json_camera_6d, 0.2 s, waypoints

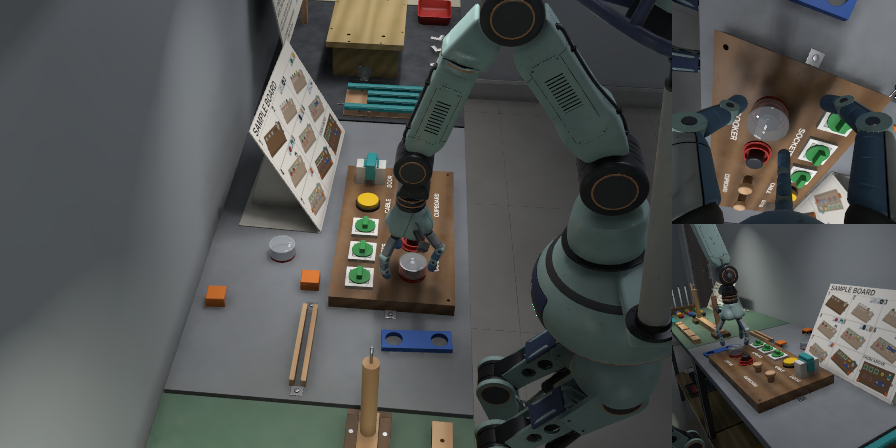R 144 75 1692, -1 76 65, -96 -19 21, 91, tips 0 -54 146, 46 27 147, -46 26 146. Base. Camera 1982, 0 -77 -64
{"arm": {"position": [0.144, 0.075, 1.692], "rotation": [-0.286, 0.618, -0.733, -0.958, -0.191, 0.212], "gripper": 0.091, "thumb": [0.000, -0.054, 0.146], "index": [0.046, 0.027, 0.147], "middle": [-0.046, 0.026, 0.146]}, "base": [0.000, 0.000, 0.000]}

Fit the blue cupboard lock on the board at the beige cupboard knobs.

{"arm": {"position": [0.122, 0.094, 1.667], "rotation": [0.095, 0.640, -0.762, -0.995, 0.056, -0.077], "gripper": 0.094, "thumb": [0.000, -0.056, 0.146], "index": [0.048, 0.028, 0.147], "middle": [-0.048, 0.028, 0.146]}, "base": [0.000, 0.000, 0.000]}
